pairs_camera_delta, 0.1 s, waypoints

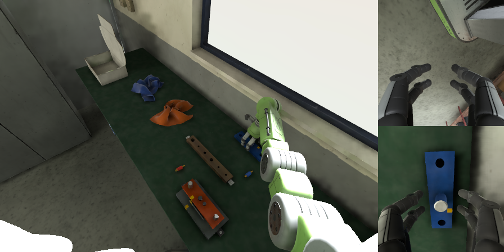R 327 85 916, -1 64 76, 83 -42 36, 70, tips 18 -43 147, 18 43 147, -18 42 147, -18 -43 147. L -365 788 737, 1 85 53, 78 33 -54, 39, tips 18 28 147, 18 -28 146, -18 -28 146, -18 28 147. Base. Head 0 50. Camera 1645, 0 -64 -77

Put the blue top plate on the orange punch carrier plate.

R: position x=+0 y=+11 z=+14 rotation rx=+0.1 ry=+0.2 rz=+0.4 grip=-1 thumb thumb_x=+0 thumb_y=+0 thumb_z=+0 index index_x=+0 index_y=+0 index_z=+0 middle middle_x=+0 middle_y=+0 middle_z=+0 ring ring_x=+0 ring_y=+0 ring_z=+0 | L: position x=+0 y=+0 z=+0 rotation rx=+0.1 ry=+0.2 rz=+0.4 grip=+1 thumb thumb_x=+0 thumb_y=+0 thumb_z=+0 index index_x=+0 index_y=+0 index_z=+0 middle middle_x=+0 middle_y=+0 middle_z=+0 ring ring_x=+0 ring_y=+0 ring_z=+0 | head pan=-0.2 tilt=-0.2
